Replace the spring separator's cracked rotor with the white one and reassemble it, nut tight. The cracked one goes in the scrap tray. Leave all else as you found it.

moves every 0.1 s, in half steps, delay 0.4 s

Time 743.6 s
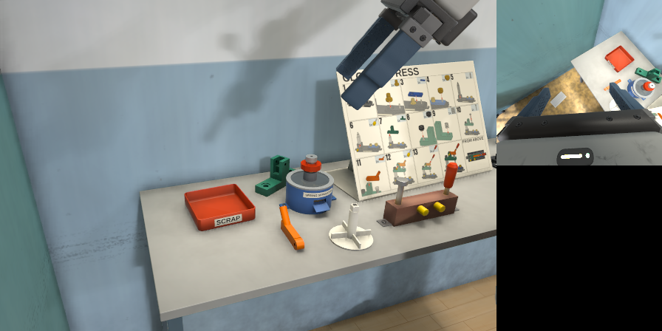C524 R528516353442580515518495598110e641428371

hold
R501504508498506500500
R501510522496514499460
R501518538492524499460
R503524550488532498460
R504526556488536498460
R504524556488536498461
R505524552488538498500
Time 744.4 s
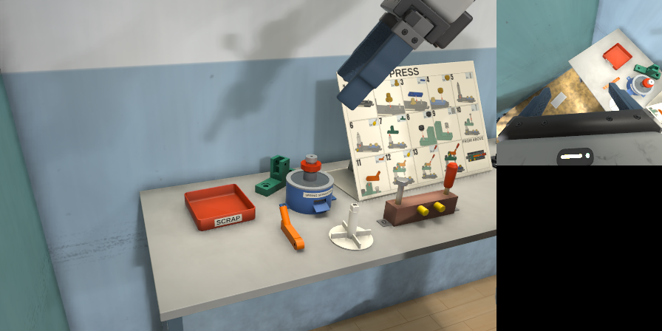C524 R529518356444581517525497597103e641428371

R505524550488538498500
R505524548488538498500
R505522548488538498500
R505520546488536500500
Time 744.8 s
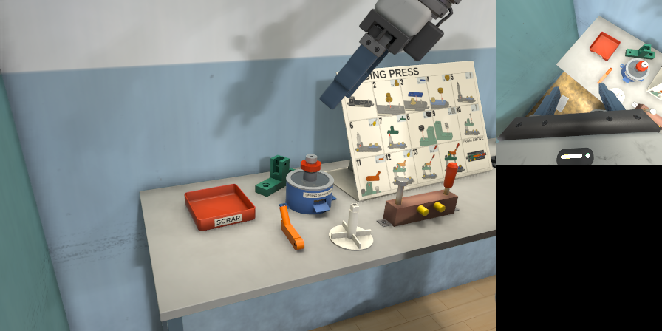C524 R530523367450584522549506587067e639428370

R505520546488536498500
R504522544488538498500
R504520542488538498500
R504520542488536498500
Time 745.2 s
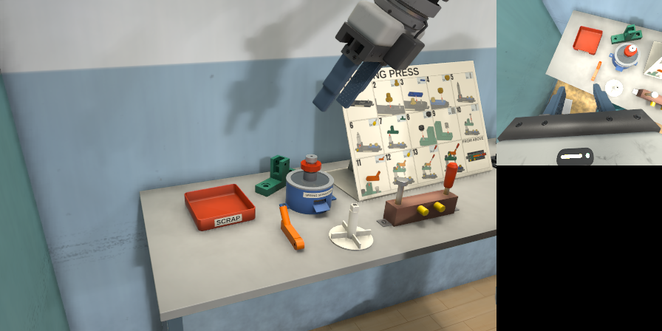C524 R531528377458587527571513570051e634427369

R506520542488536498500
R506520542488538498500
R504520540488538498500
R504520540488538498500
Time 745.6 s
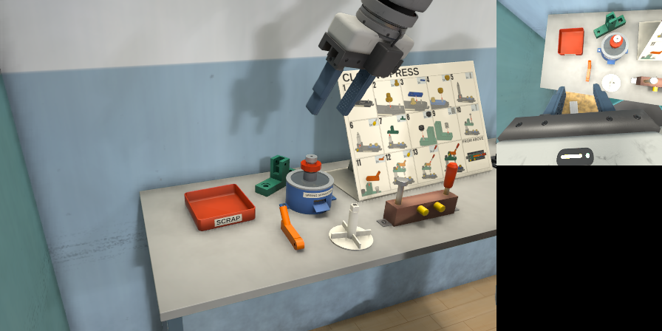C524 R532533386467590529587517547051e629427368

R504520540488536498500
R506520540488536498500
R506520540488538498500
R504520540488538498500
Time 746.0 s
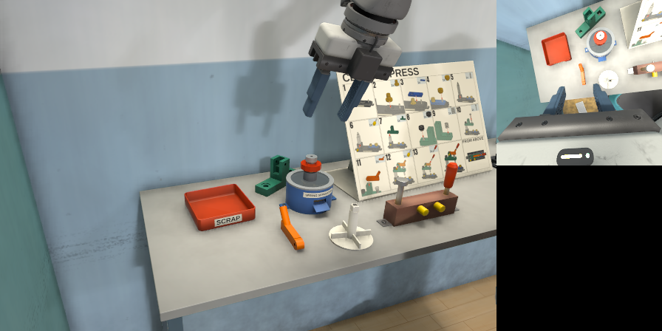C524 R533537395476593528596519519051e623428369

R504520540488536500500
R504520540488536500500
R506520542488536498500
R504522542488538498500
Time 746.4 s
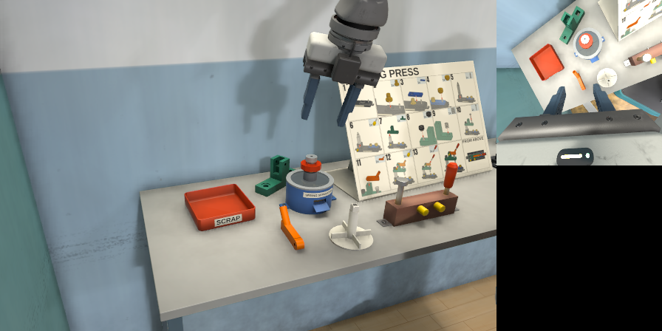C524 R534541403485596524598518491051e616429372

R504522542488538498500
R504522544488536498500
R505522546488536498500
R505526546488538498500
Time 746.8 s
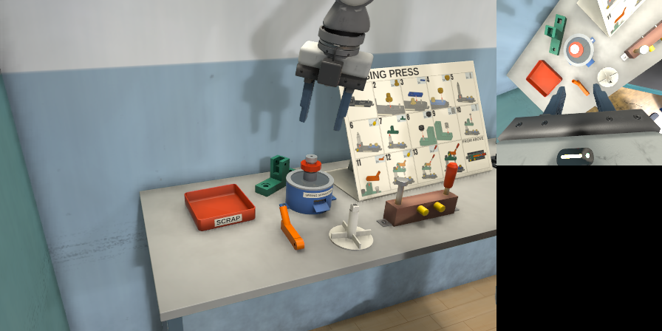C524 R535546412491598518592515464051e610430376

R503528548488538498500
R503532550488536498500
R503538550490534497500
R502538540492528499500
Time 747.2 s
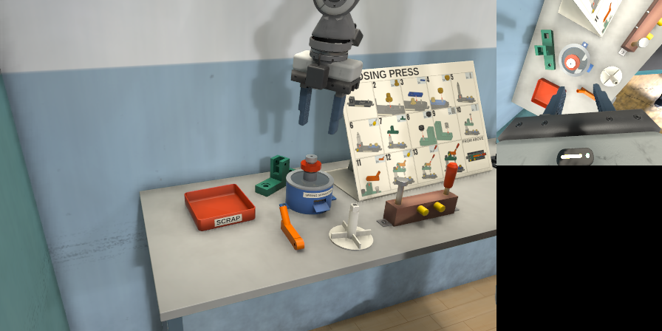C524 R536550421497599511579509439051e604433382

R502534526494518499500
R502522512498526500500
R501510504500550500500
R500502500500572500500
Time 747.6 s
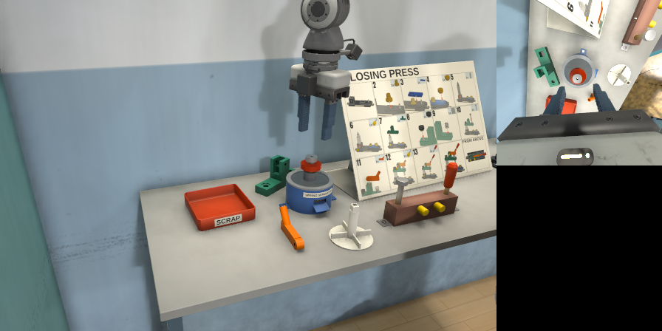C524 R537558431500600502560502420051e596437391

R500500500500586500500
R500500500500592502500
R500498500500594502500
R500498500500596500500
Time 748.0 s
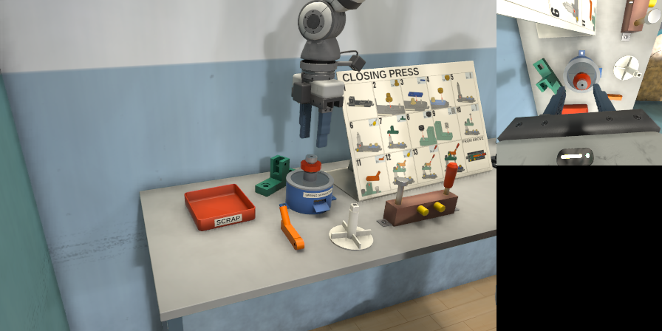C524 R537562433500600500536500407051e593440395

R500500500498596500500
R500500498498596500500
R502500500500596500500
R500500500500594500500
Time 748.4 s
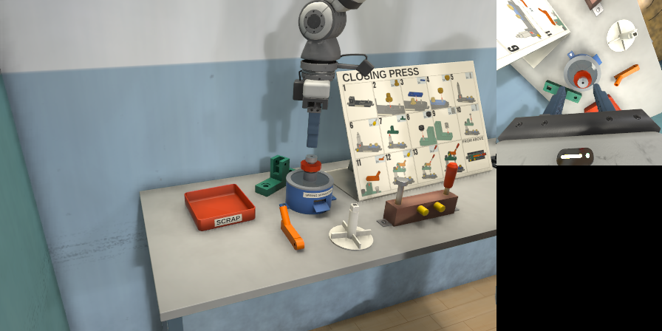C524 R537562434500600501470500405051e593440395

R500500500500594500500
R500498500500578500500
R500498500500552502500
R500500500500526502500
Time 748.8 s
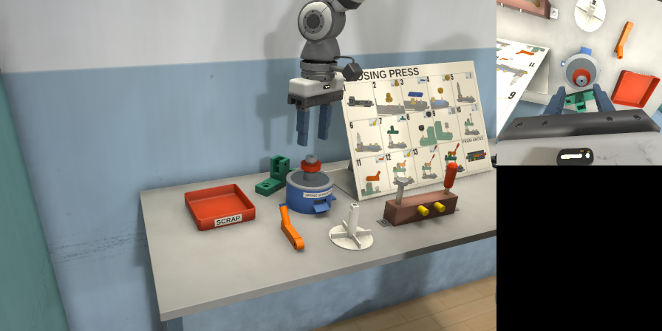C524 R537562433500600500416501446051e593440395

R502500500500510500500
hold
hold
R499510496500500500487
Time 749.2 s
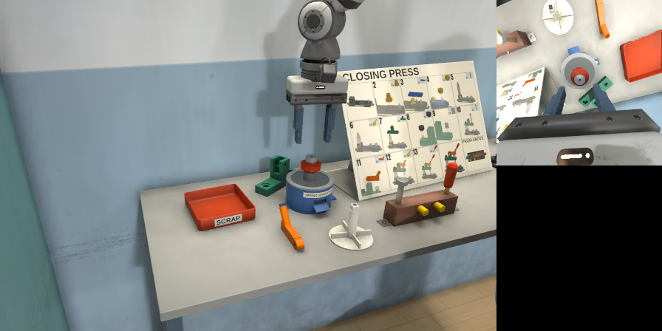C524 R537562433500600500400500492051e593440395

R499522492
R497534490
R497536492
R499534496
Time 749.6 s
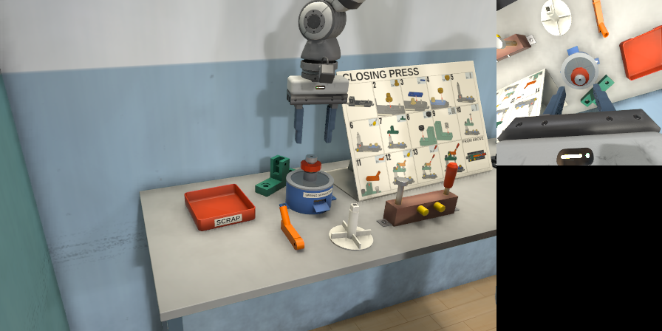C524 R537562433500600500400500494051e593440395

R500526498500500500462
R500516500
hold
R500502500
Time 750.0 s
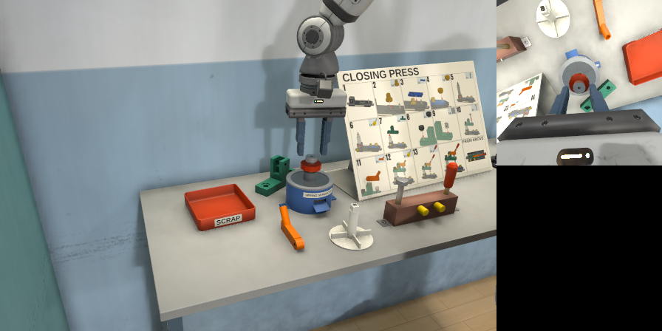C524 R536569432500600500400500494038e590442397

hold
hold
R500502500500470500500
R500502500500440500500
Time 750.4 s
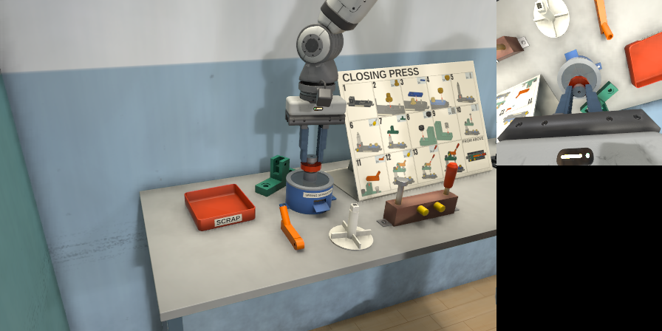C524 R536572432500600500400500494022e588443398

R500502500500414500500
R500502500500400500500
R500502500500392500500
R500502500500392500500
R500502500500394500500
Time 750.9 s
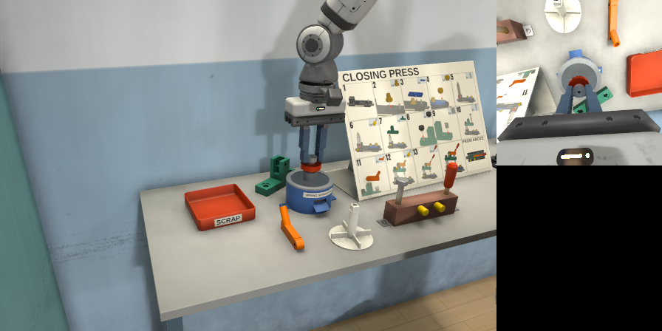C524 R536572432500600500405500468022e588443398

R500502500500394500500
R502502500502392500500
R502502500502392500500
R502502500500392500500
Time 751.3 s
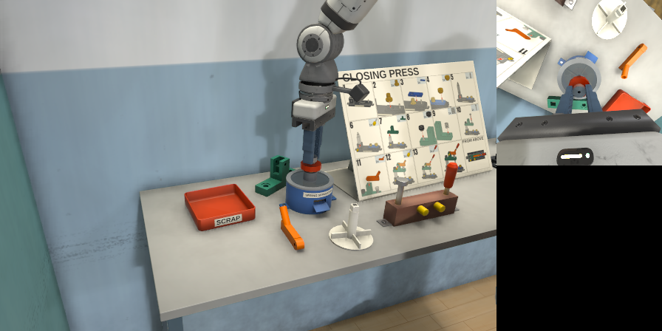C524 R536572432500600500454500411022e588443398

R500502500502394500500
R500502500502394500500
R500502502502392500500
R500502502502392500500
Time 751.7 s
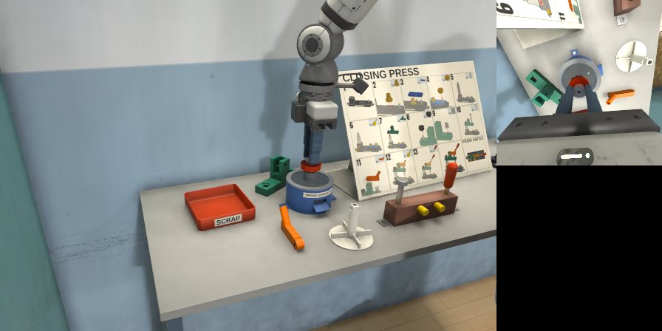C524 R536572432500600500528500404022e588443398

R500502502502394500500
R500502502502394500500
R500502502502392500500
R500502502502392502500
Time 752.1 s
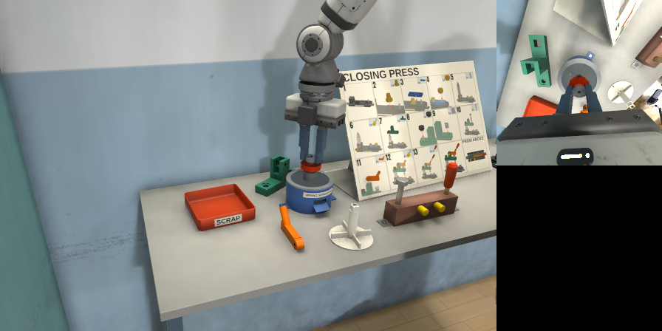C524 R536571431500600499587500450022e588443398

R500502502502398502500
R500502502502424502500
R500502502500454500510
R500502500500480500500
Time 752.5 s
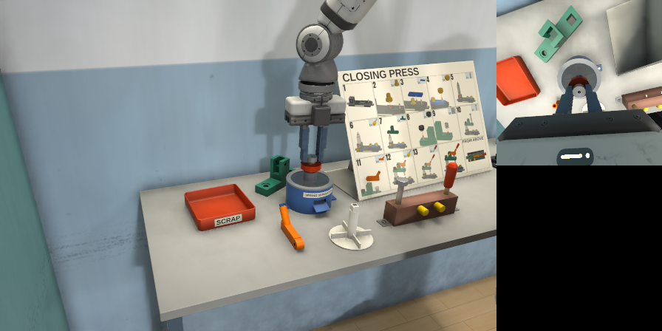C524 R536571431501600499597500524022e588443398

hold
R500500500502498502500
R500500500502504502500
R500500500500528500500
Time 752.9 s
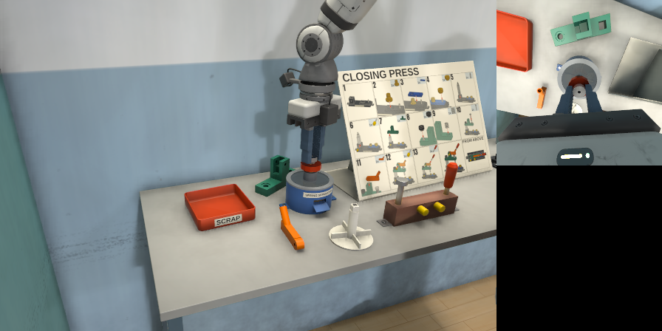C524 R536572432501600499575500566025e588443398

R500500500498558500500
R500498500500586500500
R500498500500604500500
R500500500500612500500
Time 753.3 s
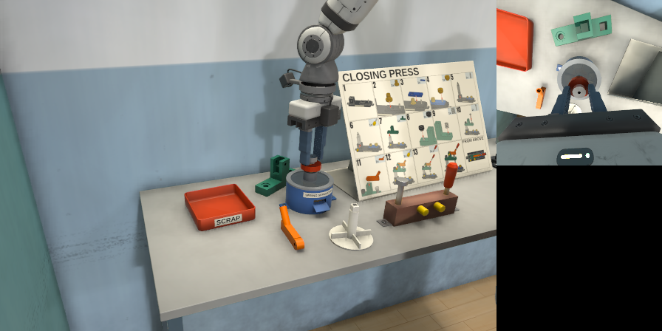C524 R536572432500600500577500564032e588443398

R500500502500614500500
R500500500500614500500
R500500500498616500500
R502500500498616500500
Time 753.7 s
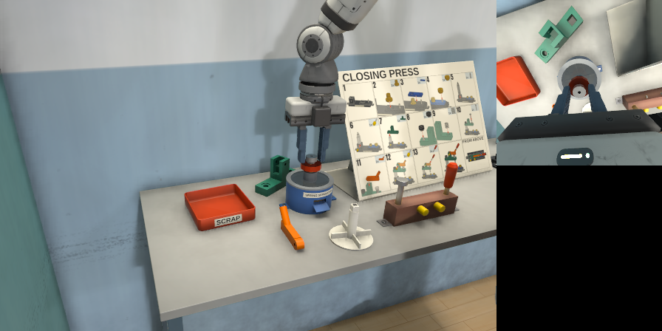C524 R536572432500600500600500505032e588443398

R500500500500614500500
R500500498500614500500
R500500500500614500500
R502498500500614500500
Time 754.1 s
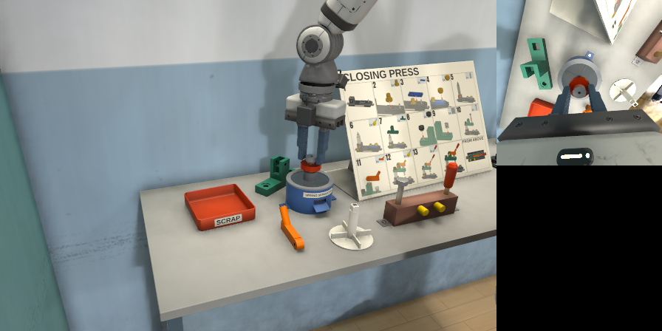C524 R536572432500600500571500429032e588443398

R500498500500614500500
R500500500498614500500
R500500500498616502500
R500500500500616500500
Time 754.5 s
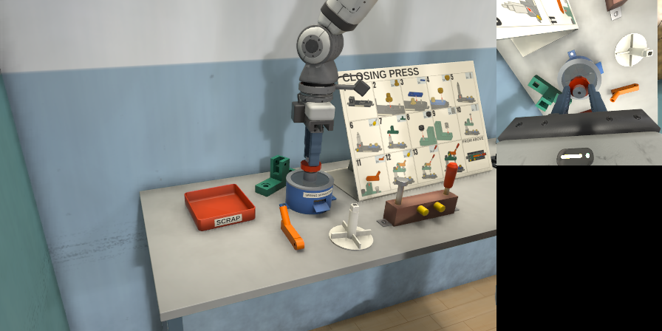C524 R536572432500600500496500400032e588443398

R500500500500614500500
R500500500500614500500
R502500500500614500500
R500498500500614500500
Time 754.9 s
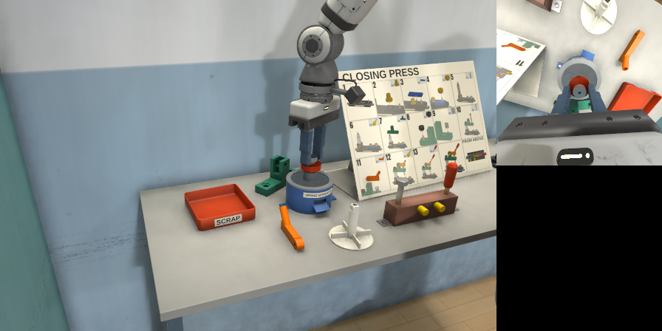C524 R537572432500600500423500436032e588443398

R500500500498614502500
R500500500498614502500
R500500500500616500500
R500500500500616500500
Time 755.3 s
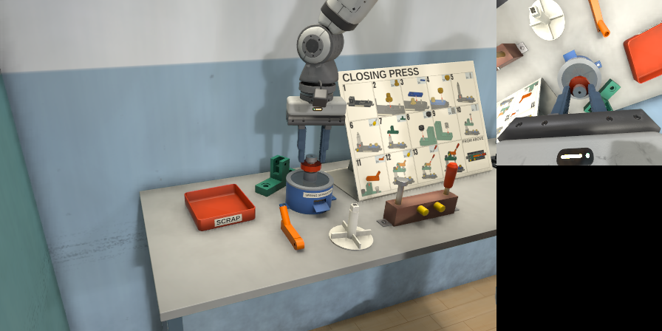C524 R537572432500600500401500513032e588443398

R500500500500614500500
R500498500500614500500
R500500500500608500500
R500500498500580500500
